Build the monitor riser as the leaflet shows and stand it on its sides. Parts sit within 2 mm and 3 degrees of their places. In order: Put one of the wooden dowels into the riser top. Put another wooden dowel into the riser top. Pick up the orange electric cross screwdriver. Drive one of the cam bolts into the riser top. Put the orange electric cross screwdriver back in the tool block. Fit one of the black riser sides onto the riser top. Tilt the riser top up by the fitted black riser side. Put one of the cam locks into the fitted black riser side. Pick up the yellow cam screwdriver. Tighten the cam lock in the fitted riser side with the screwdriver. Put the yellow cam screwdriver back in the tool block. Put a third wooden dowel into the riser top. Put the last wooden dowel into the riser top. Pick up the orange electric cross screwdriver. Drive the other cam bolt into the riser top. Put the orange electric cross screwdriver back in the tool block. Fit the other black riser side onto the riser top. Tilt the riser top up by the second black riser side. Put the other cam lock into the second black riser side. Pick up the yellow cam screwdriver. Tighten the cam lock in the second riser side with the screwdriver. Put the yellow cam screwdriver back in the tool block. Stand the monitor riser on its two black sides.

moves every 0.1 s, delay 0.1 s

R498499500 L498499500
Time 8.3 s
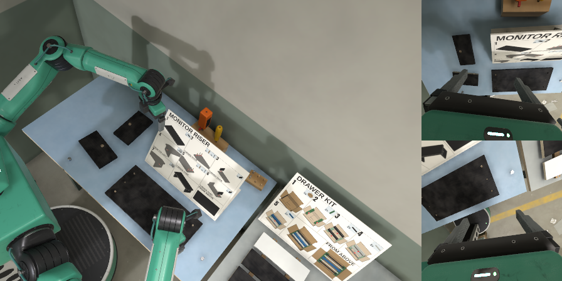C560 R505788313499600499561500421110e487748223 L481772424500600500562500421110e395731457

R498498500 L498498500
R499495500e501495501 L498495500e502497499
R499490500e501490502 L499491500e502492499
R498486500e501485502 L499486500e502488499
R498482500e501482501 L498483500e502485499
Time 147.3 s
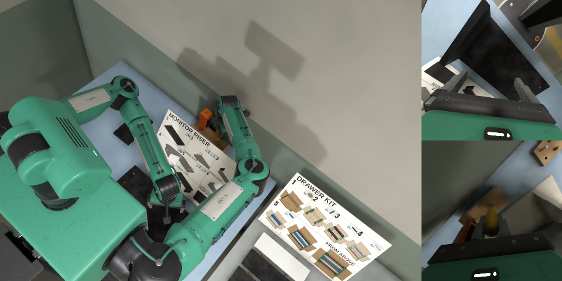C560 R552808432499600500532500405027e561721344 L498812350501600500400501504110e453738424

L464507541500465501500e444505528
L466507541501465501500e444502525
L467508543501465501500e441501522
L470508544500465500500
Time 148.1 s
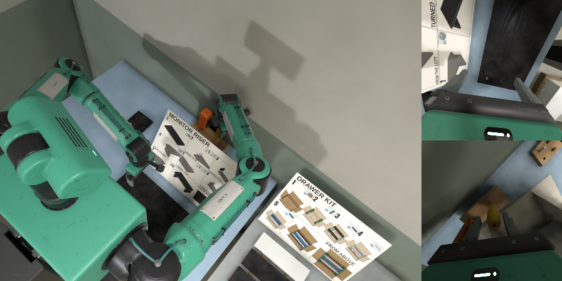C560 R552803432499600501532501405050e562719344 L471819387500600500447500415110e403741441

R515457483500490500468 L479507549500464500500
R527475473500484500500 L482507549501465500500
R538491465500478500500e526492469 L484507550501465501500
R542500460500474500500 L488507550500466500500e474490499
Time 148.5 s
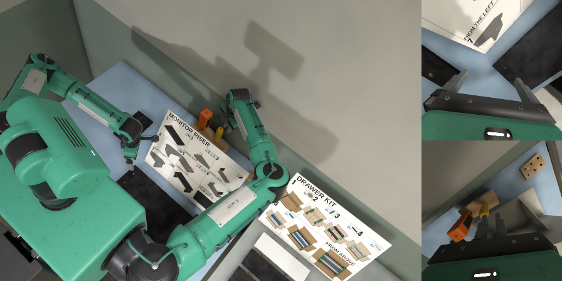C560 R562788423499600501553501415018e575708333 L460822411500600500504500400110e379737441

R543499459500473499500 L488507552500466500500
R542499460499474499500 L489506553500466500500
R541500460499474500500 L490507552500466500500
R541501461500474500500e516499466 L491506553501466500500
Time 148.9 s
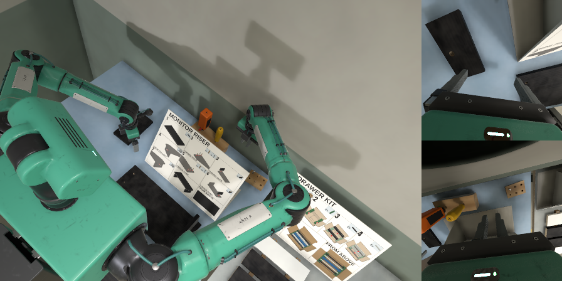C560 R581788406500600500581500442018e585707316 L455826433500600499552499415110e370734440

R541504461500475500500e513499470 L491508550501468500500
R537515465499477499500 L493515538500475500500
R531529470499481499500 L495521524500484500500
R520543481500488500500 L498516511500492500500
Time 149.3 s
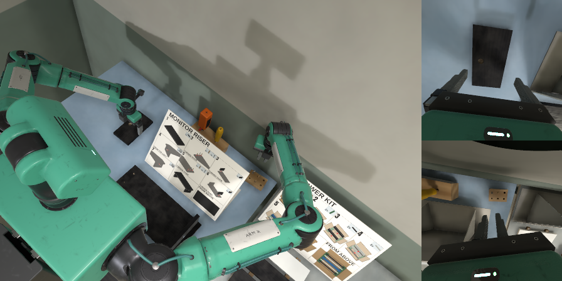C560 R597795392500600500596500472018e590709304 L452832450500600499580500440110e369735438

R510551491500494500500
R502555497e490529514 L500499500501500500500
R499554499e488529517 L499499499
R499551499e486530517
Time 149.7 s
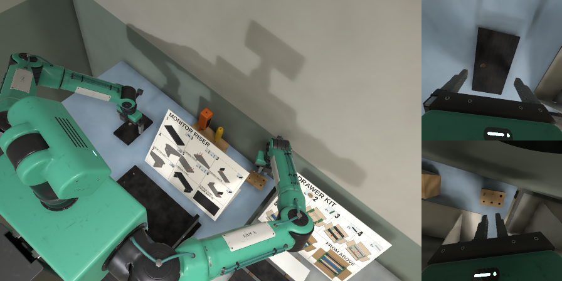C560 R599815390500600499597500477018e588718306 L452834451500600500581500442110e370736438

R499544499e486528516
R499526499
R499509499
hold
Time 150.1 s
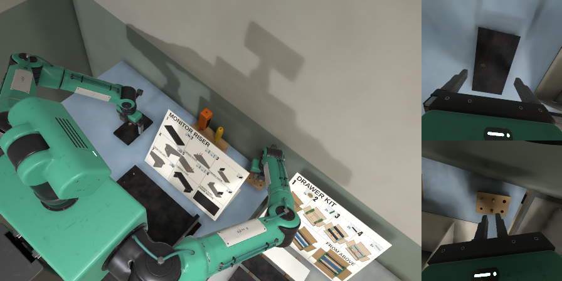C560 R599830390500600499597500477018e583728311 L452834451500600500581500442110e370737438

hold
hold
R500499499
R501499499
L501499498
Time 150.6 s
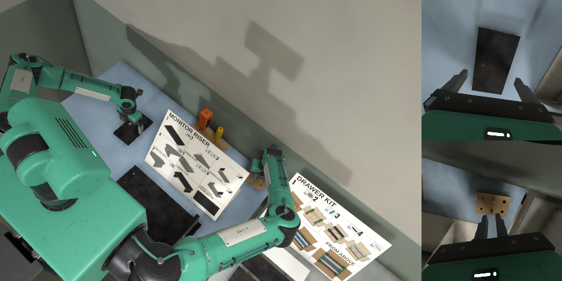C560 R599830390500600500597500477018e583728311 L452833451500600500581500442110e370737438

R500499498
L500499499
hold
hold
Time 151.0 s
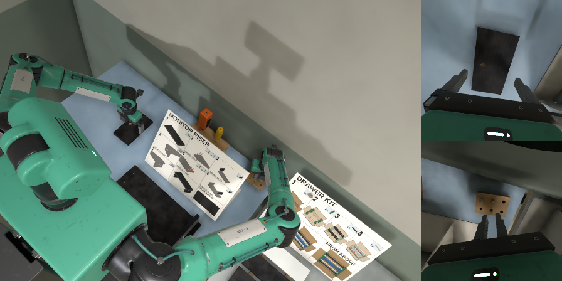C560 R600830390500600500597500477018e583728311 L452833451500600500581500442110e370737438

R500504499
R500509499
R499512499
R499512499
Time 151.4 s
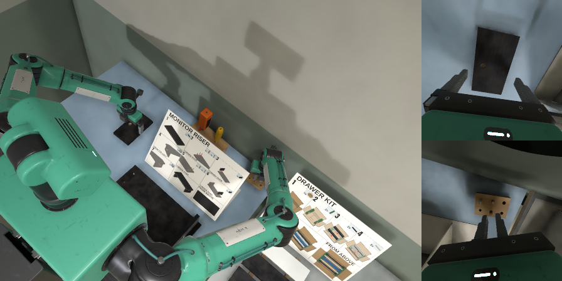C560 R600834390500600500597500477018e582731312 L452834451500600500581500442110e370737438

R499511499
R499511500
R499509499
R499507499
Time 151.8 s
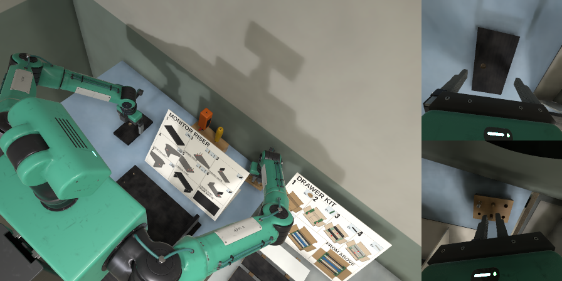C560 R599839390500600500597500477018e579734313 L452834451500600500581500442110e370737438

R500503499
hold
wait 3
R500499499500500500482
hold
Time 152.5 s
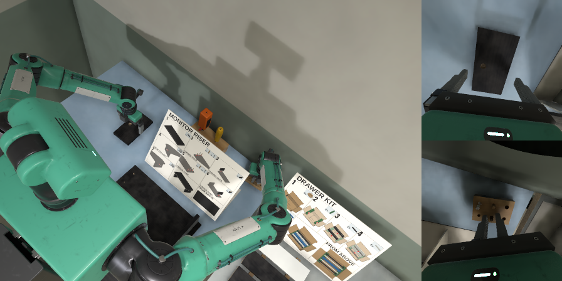C560 R600840390500600500597500477018e579735314 L452834451500600500581500442110e370737438

hold
hold
R499490498
R499474498
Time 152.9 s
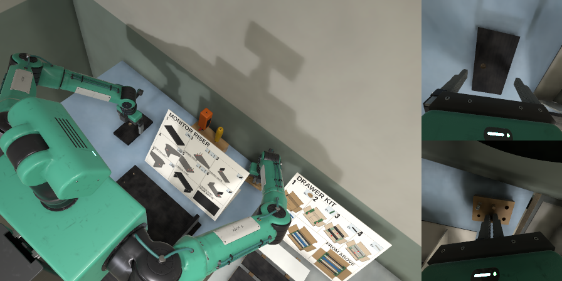C560 R600840390500600500597500477006e579735314 L452834451500600500581500442110e370737438

R500458499e513474491
R500449499e514469490
R500444498e513468488
R499443498e512470490
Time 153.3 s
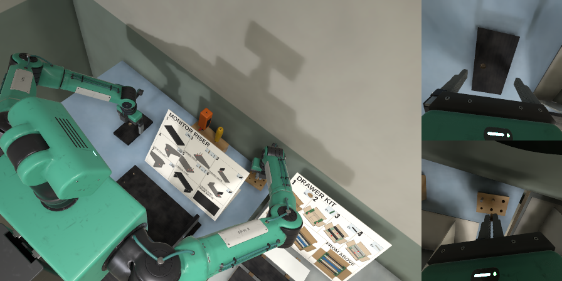C560 R600822390501600500597499477006e586721308 L452833451500600500581500442110e370737438

R498443498e510471489 Le503500501
R497444495e509472487
R493448486e509474480
R485459473e510478470
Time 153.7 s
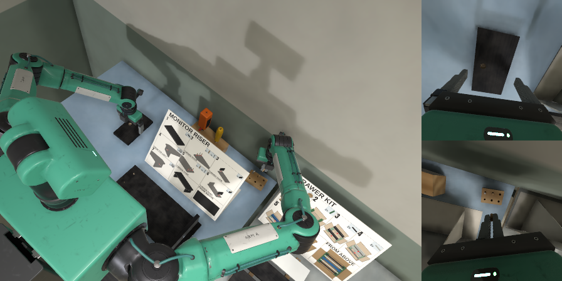C560 R599798389501600500597499477006e591709300 L452834451500600500581500442110e370736439

R478472462e510484463
R473487454e508491459 Le502501501
R469496452e505496460
R466502454e503496463
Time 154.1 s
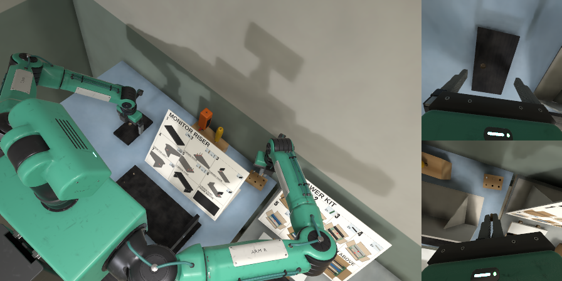C560 R590788373501600500597499477006e595703282 L452833451500600500581500442110e370736439

R461506459
R455507467
R450510478
R447513488
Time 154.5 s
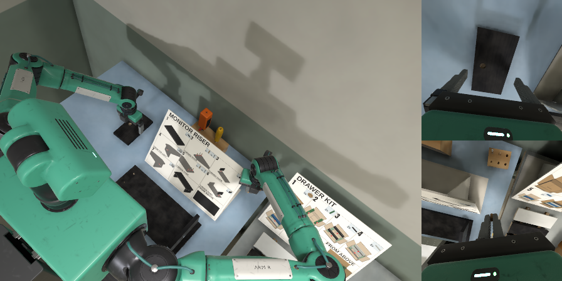C560 R575790358500600500597500477006e596703273 L452833451500600500581500442110e370736439

R445514497
R445515503500500500500e498512530
R446515507e496513537
R446515507e493517540
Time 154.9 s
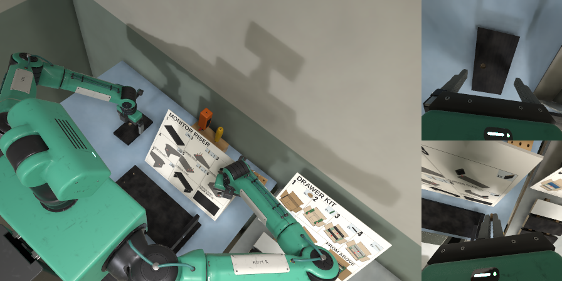C560 R550797356501600500597499477006e594710284 L452833451500600500581500442110e370736439

R447514507e491519540
R446515507e488521542
R446515508e485523543
R446515508e482523543
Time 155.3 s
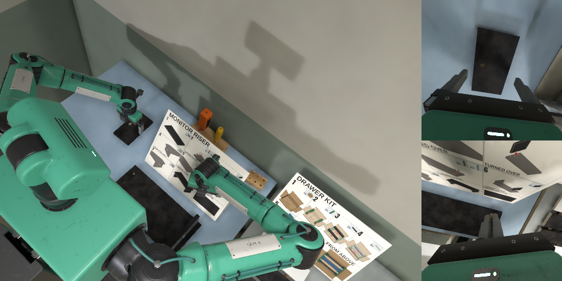C560 R527803359501600500597499477006e589718302 L452833451500600500581500442110e370736439

R446515507
R447515507
R448514507
R447514507
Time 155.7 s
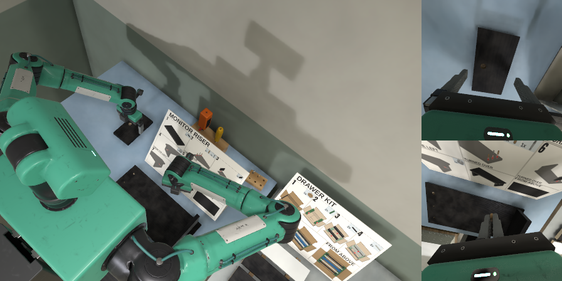C560 R507809362500600500597499477006e581727315 L452834451500600500581500442110e370736439

R446515507e466524538
R447515507
R447515508
R447514507
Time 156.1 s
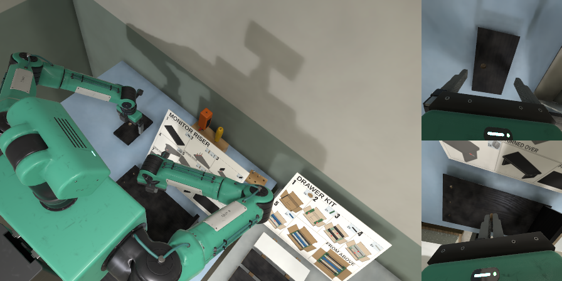C560 R481817366501600500597499477006e562741334 L452834451500600500581500442110e370736439

R447514507e457521527
R447514507e455519525
R447515507e453519521
R449516507e453519517
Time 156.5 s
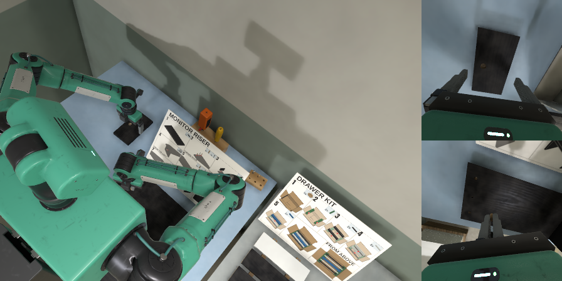C560 R458823369501600500597499477006e542750344 L452834451500600500581500442110e370736439

R459519505e461516511
R477523502
R492519500
R499510499
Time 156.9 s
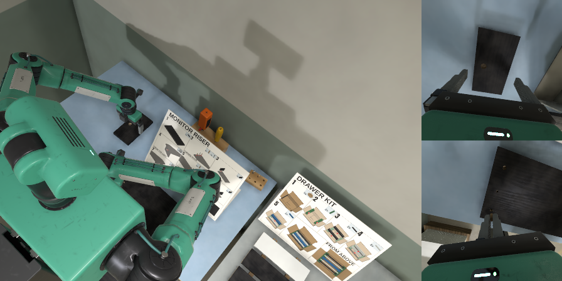C560 R444831371501600500597499477006e531755347 L452834451500600500581500442110e371736439

hold
hold
hold
R501503498
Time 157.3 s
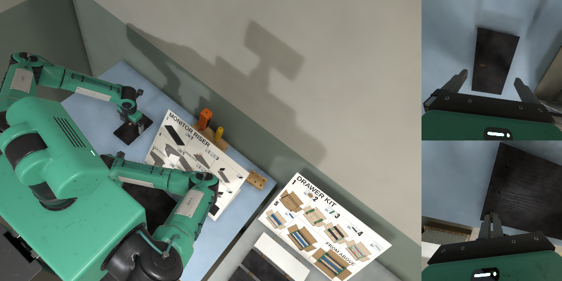C560 R443834371500600500597500477006e530756346 L452834451500600500581500442110e371736439

R502507498
R502508498
R501505499
R500503499
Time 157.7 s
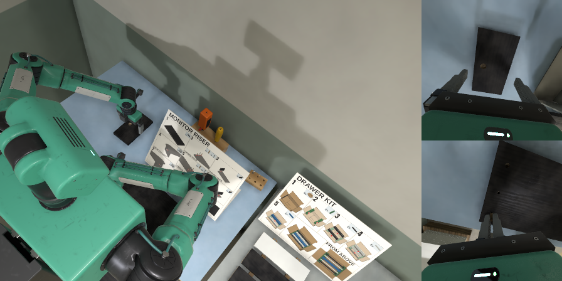C560 R444836371500600500597500477006e530757345 L452834451500600500581500442110e371736439

R500503499
R500504499
R500503499
hold
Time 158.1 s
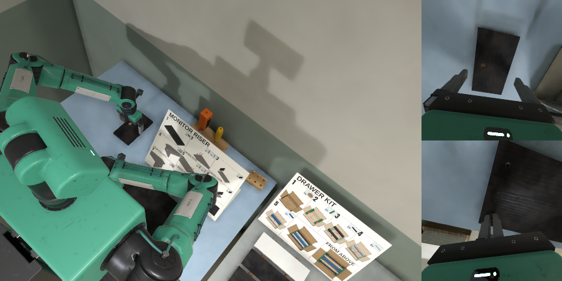C560 R444838371500600500597500477006e529758345 L452833451500600500581500442110e371736439

R500502499
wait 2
R501504499
R501506499
R501508499
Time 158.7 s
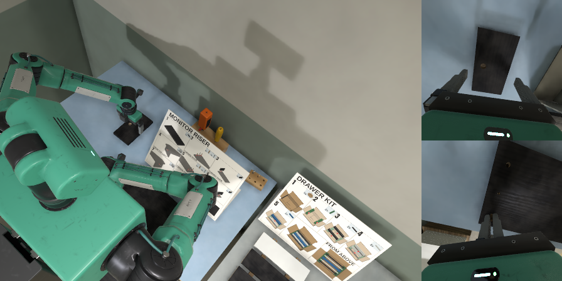C560 R444838371500600500597500477006e529758344 L452834451500600500581500442110e371736439

R501509499
R501510499 L500499499
R500510499
R500509499
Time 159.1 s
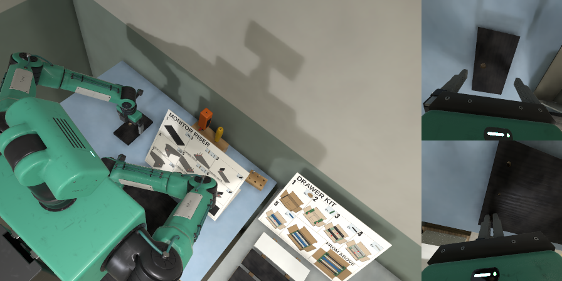C560 R444840371500600500597500477007e529759344 L452833451500600500581500442110e371736439

hold
hold
hold
R500502498
R500500498500500500512
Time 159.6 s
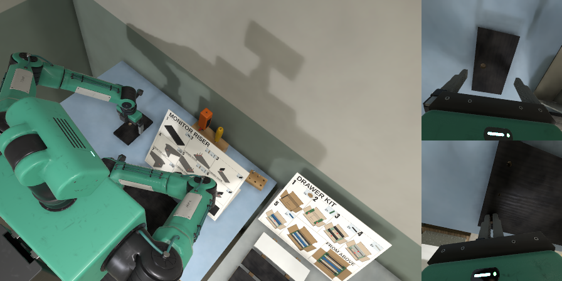C560 R444840371500600500597500477006e529759344 L452834451500600500581500442110e371736439

R500499498
hold
hold
R502496498e502495503
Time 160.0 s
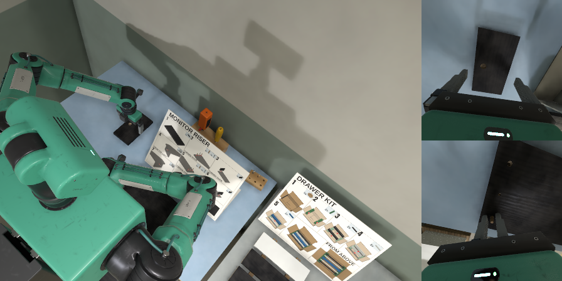C560 R444840371500600500597500477018e529759344 L452833451500600500581500442110e370736439

R506479498e510488506
R513462497e520481505
R529464495501500500500e533479498
R544475492502500500500
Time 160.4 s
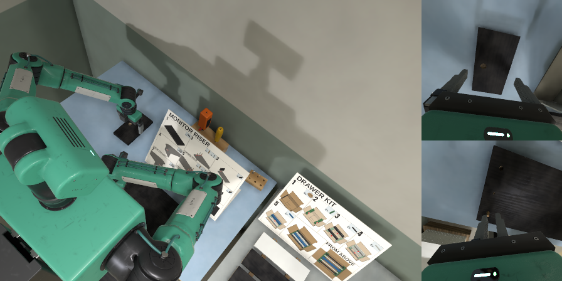C560 R450829370500600501597500477018e537752345 L452833451500600500581500442110e370736439

R552482491502501499500
R552483491
R552483491501500499500e544476478
R551483491502500499500e543474476
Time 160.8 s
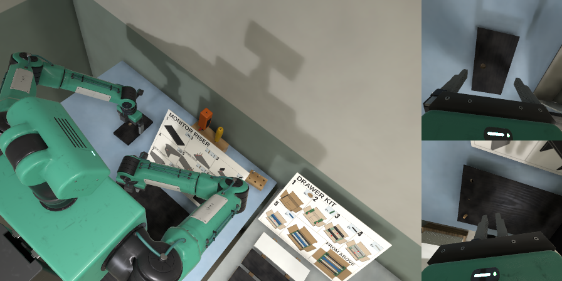C560 R472821367501600503597500476018e557744336 L452833451500600500581500442110e370736439

R552483491e541474472
R551484491501500500500e539475468
R552484491501500499500e537474466
R552484490502501499500e534473464
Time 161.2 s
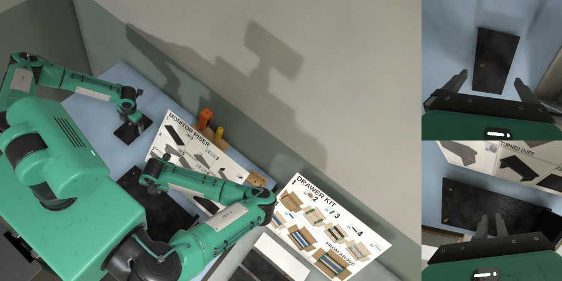C560 R492815365501600505597500477018e570736327 L452833451500600500581500442110e370736439

R551483491
R551483491501500499500
R551483491501500499500
R551483491502501499500
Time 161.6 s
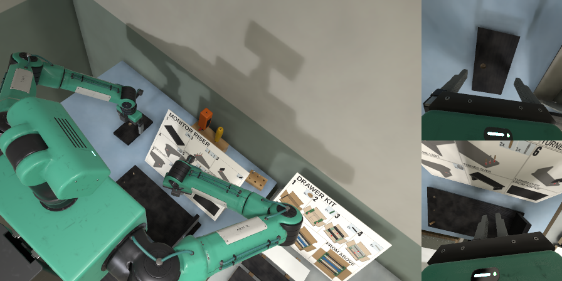C560 R514808362502600507597500476018e584724311 L452833451500600500581500442110e370736439

R552483491e519473457
R551484490501500500500e515473458
R551484491502500500500
R552483491502500499500
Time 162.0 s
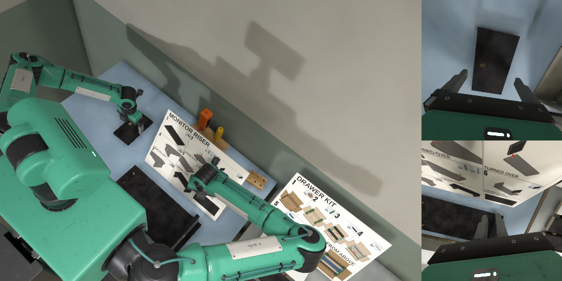C560 R536801359502600510597500475018e592714292 L452833451500600500581500442110e370736439

R552483491
R551483492501501499500
R552483495502501499500e501484470
R552484499
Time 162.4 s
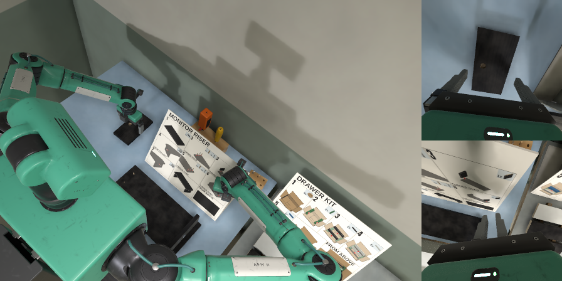C560 R561794356503599513597500475018e596704271 L452833451500600500581500442110e370736439

R550486508501500500500
R547488517501500500500
R545490527e501496516
R540493534501501499500e501497527
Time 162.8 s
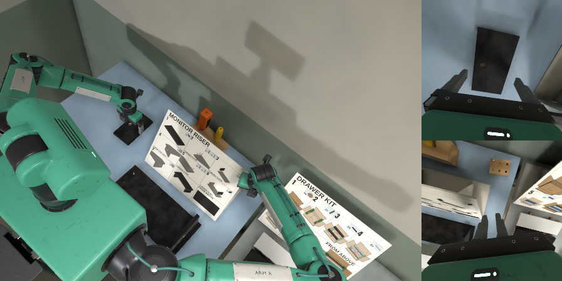C560 R579789361503599514597500475018e596702268 L452833451500600500581500442110e370736439

R533495541e500499536
R529498544e498504544
R527500546e496505547
R526505544
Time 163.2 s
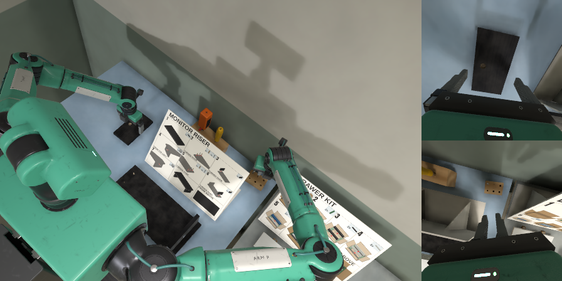C560 R595788382504599514597500474018e595702286 L452833451500600500581500442110e370736439

R523516539
R518530531
R511544518
R505552508e488530523
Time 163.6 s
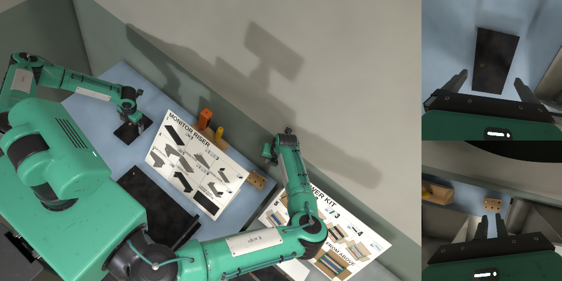C560 R603800396504599514597500474018e591710302 L452833451500600500581500442110e370736439

R501555501e488530519
R499553499e487531516
R498552498e486533515
R499544498e486529514
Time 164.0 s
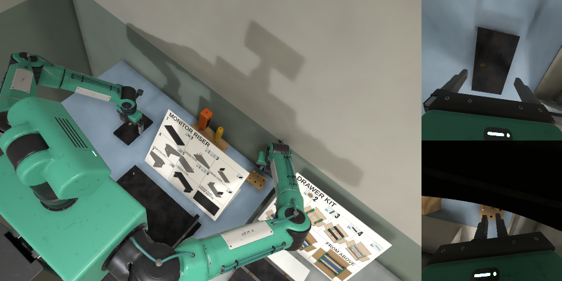C560 R604823397504599514597500474018e585723308 L452833451500600500581500442110e370736439

R499527498e490519510
Re496507506
hold
hold
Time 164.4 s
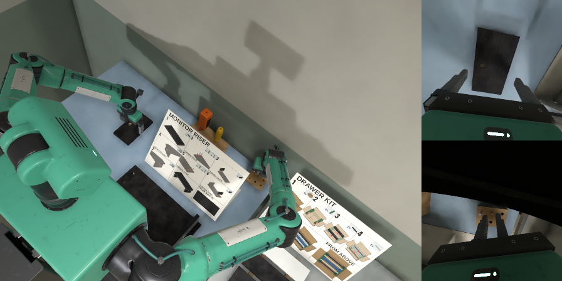C560 R603830397504599514597500474018e584727310 L452834451500600500581500442110e370736439

hold
hold
R499505499
R499510499
R499512498
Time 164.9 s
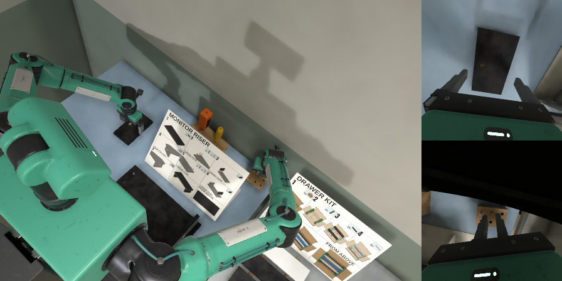C560 R603831397504599514597500474018e583729311 L452833451500600500581500442110e370736439

R500511498
R500512498
R499511499
R499509499
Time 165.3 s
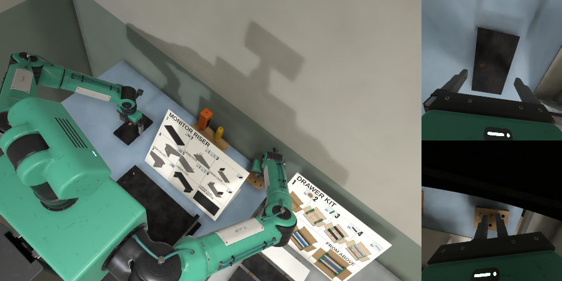C560 R604837397504599514597500474018e581732312 L452833451500600500581500442110e370736439

R499507499
hold
R500500499
R500499499500500500482
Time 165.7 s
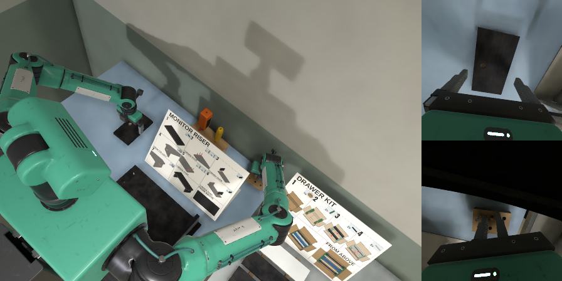C560 R603839397504599514597500474018e580734313 L452833451500600500581500442110e370736439

hold
hold
hold
R499496498
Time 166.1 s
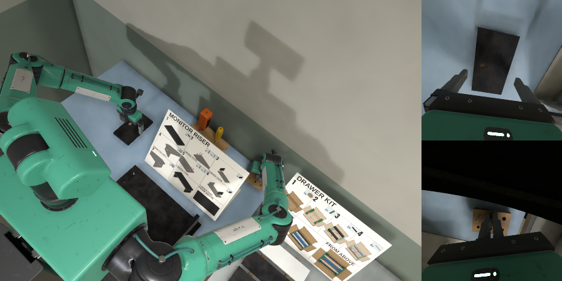C560 R603840397504599514597500474006e580734313 L452833451500600500581500442110e370736439

R499482498
R500465499e511478493
R500451499e514470490
R499445498e514468488
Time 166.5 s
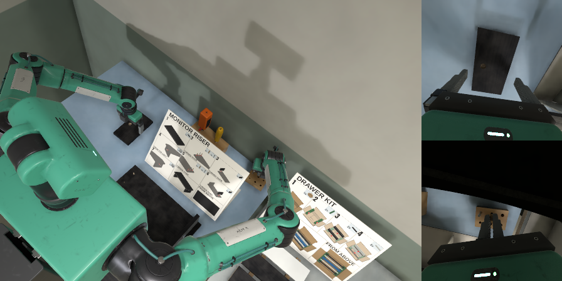C560 R604830397505599514597499474006e583729311 L452833451500600500581500442110e370736439

R499442498e513469489
R499442498e510470488
R497443496e509471487
R494445491e509472484
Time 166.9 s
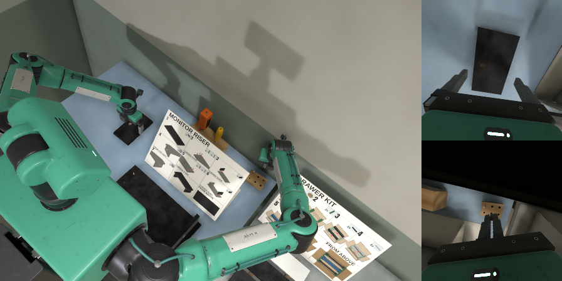C560 R603806396505599515596499474006e589715304 L452833451500600500581500442110e370736439

R486457477e509476473
R479467464e510479464
R474482455e508486459
R471495451e506495458
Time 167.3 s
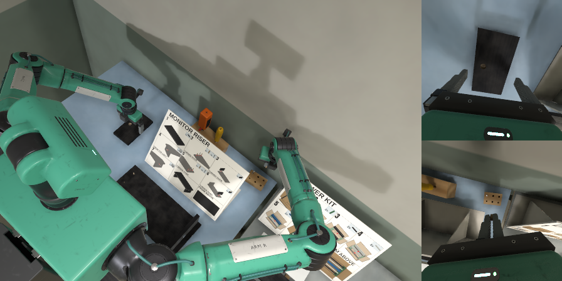C560 R597789386505599515596499474006e594703292 L452834451500600500581500442110e370736439

R469499452e503496460 Le503499500
R466504453e501501463
R460504461e500499471
R453510468e499505485
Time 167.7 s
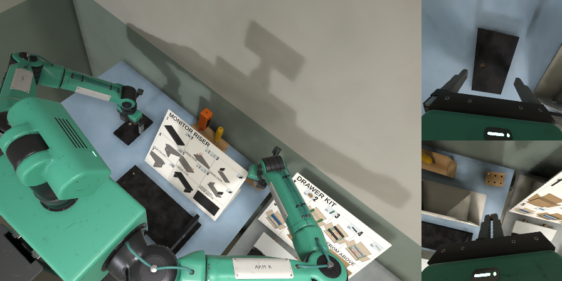C560 R584789366504599515596500474006e596700273 L452833451500600500581500442110e370736439

R449511482e500507499
R446514494e500511516
R446515506e500513530
R446515514e498513542
